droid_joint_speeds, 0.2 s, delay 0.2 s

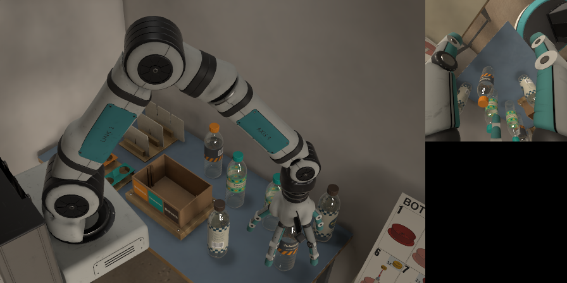R joints 32 24 115 0 41 -122, 463 -250 273, 0 0 -100, 0 100 0, 158, tips 0 -90 147, 85 -28 147, 53 73 147, -53 73 147, -85 -28 147. Torso joints 792. Base. Camera -189 -746 1294, 47 57 -67, 78 -62 2

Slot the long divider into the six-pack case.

[0.00, -0.01, 0.01, 0.00, 0.00, 0.00, 0.00, 0.000, 0.000, 0.000, 0.000, 0.000, 0.000, 0.000, 0.000, 0.000, 0.000, 0.000, 0.000, 0.000, 0.000, 0.000, 0.000, 0.018, 0.008, 0.00]
